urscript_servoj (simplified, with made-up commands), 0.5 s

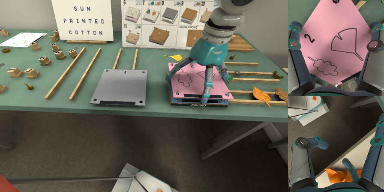R joints 68 90 -86 138 -101 67 -44, 293 -342 928, 0 0 -100, 32 -95 0, 46, tips 0 -29 111, 97 0 108, 0 30 111, -95 0 110. L joints 78 14 -88 70 -98 72 5, 457 2 832, 0 0 -100, 39 -92 0, 126, tips 0 85 116, 85 0 115, 0 -85 115, -85 0 115. Torso joints 487. Base. Head 25 50. Camera 146 33 1075, 58 27 -77, 42 -91 0
right: servoj([1.1838, 1.5698, -1.5072, 2.4161, -1.7636, 1.1765, -0.7600])
right: rq_move(163)
right: set_thumb([0.000, -0.029, 0.111])
right: set_index([0.097, 0.000, 0.108])
right: set_middle([0.000, 0.030, 0.111])
right: set_ring([-0.095, 0.000, 0.110])
left: servoj([1.3574, 0.2423, -1.5316, 1.2133, -1.7092, 1.2543, 0.0829])
left: rq_move(0)
left: set_thumb([0.000, 0.085, 0.116])
left: set_index([0.085, 0.000, 0.115])
left: set_middle([0.000, -0.085, 0.115])
left: set_ring([-0.085, 0.000, 0.115])
set_torso([0.487])
set_base([0.000, 0.000, 0.0000])
set_head([0.4377, 0.8732])

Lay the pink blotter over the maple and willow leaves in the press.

right: rq_move(162)
right: set_thumb([0.000, -0.030, 0.112])
right: set_index([0.096, 0.000, 0.108])
right: set_ring([-0.096, 0.000, 0.109])
left: servoj([1.3369, 0.2258, -1.5430, 1.1809, -1.7210, 1.2354, 0.0689])
left: set_thumb([0.000, 0.082, 0.117])
left: set_index([0.081, 0.000, 0.117])
left: set_middle([0.000, -0.081, 0.118])
left: set_ring([-0.081, 0.000, 0.118])
set_base([0.000, 0.000, -0.0003])
set_head([0.4354, 0.8732])
